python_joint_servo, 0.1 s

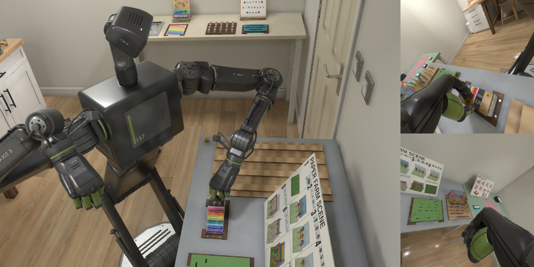R joints 120 86 -69 136 100 -100 51, 302 -308 420, 0 0 -100, 100 0 0, 0, tips 21 44 80, 18 46 124, 6 44 74, -10 40 66, -22 38 60. L joints 67 58 -95 128 77 -43 -22, 297 107 89, 1 0 -100, -2 100 0, 12, tips 15 -32 124, 24 -57 125, 7 -62 125, -11 -43 56, -22 -42 51. Torso joints 469. Base. Camera 914 -488 1069, -59 51 -63, 69 72 -7
right.servo_j([2.098, 1.496, -1.209, 2.377, 1.743, -1.746, 0.894])
right.gripper.move(0.000)
right.move_thumb(0.021, 0.044, 0.080)
right.move_index(0.018, 0.046, 0.124)
right.move_middle(0.006, 0.044, 0.074)
right.move_ring(-0.010, 0.040, 0.066)
right.move_little(-0.022, 0.038, 0.060)
left.servo_j([1.161, 1.019, -1.663, 2.240, 1.345, -0.755, -0.387])
left.gripper.move(0.012)
left.move_thumb(0.015, -0.032, 0.124)
left.move_index(0.024, -0.057, 0.125)
left.move_middle(0.007, -0.062, 0.125)
left.move_ring(-0.011, -0.043, 0.056)
left.move_little(-0.022, -0.042, 0.051)
torso.move(0.469)
base.move(0.000, 0.000, 0.000)

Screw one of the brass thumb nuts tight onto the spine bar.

right.servo_j([2.099, 1.497, -1.208, 2.378, 1.744, -1.746, 0.894])
right.move_index(0.017, 0.048, 0.124)
right.move_ring(-0.010, 0.040, 0.067)
left.servo_j([1.132, 1.044, -1.671, 2.308, 1.261, -0.752, -0.319])
left.gripper.move(0.000)
left.move_thumb(0.015, -0.045, 0.120)
left.move_index(0.023, -0.052, 0.123)
left.move_middle(0.006, -0.053, 0.121)
left.move_little(-0.021, -0.041, 0.051)
